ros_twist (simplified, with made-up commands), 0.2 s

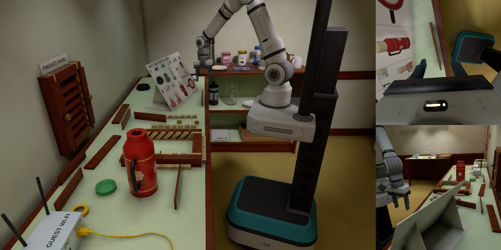R 505 -149 941, 0 1 -100, -98 -22 0, 62. Base. Camera -11 1323 1401, 35 -82 -44, -92 -38 -3

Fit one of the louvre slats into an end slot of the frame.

twist: {linear: {x: -0.001, y: 0.000, z: -0.029}, angular: {x: -0.03, y: -0.02, z: 0.37}}
gripper: {position: 0.062}
cmd_vel: {linear: {x: 0.000, y: 0.000}, angular: {z: 0.00}}
